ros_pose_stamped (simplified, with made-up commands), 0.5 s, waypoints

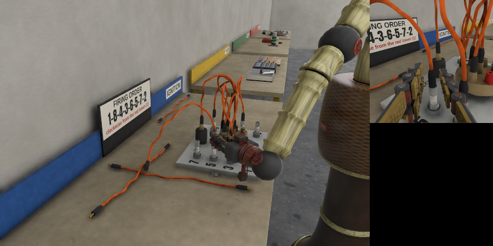R 644 147 123, 35 -93 -13, -94 -35 -1, 27. Base. Camera 787 1129 572, -2 -93 -37, -100 2 1
pose: {position: {x: 0.6444, y: 0.1475, z: 0.1229}, orientation: {x: 0.616, y: -0.430, z: 0.545, w: 0.372}}
gripper: {position: 0.0274}
base: {forward: 0.0000, left: 0.0000, turn_left: 0.000}

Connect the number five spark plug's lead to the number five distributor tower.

pose: {position: {x: 0.6402, y: 0.1759, z: 0.1869}, orientation: {x: 0.702, y: -0.490, z: 0.425, w: 0.295}}
base: {forward: 0.0002, left: 0.0000, turn_left: 0.000}
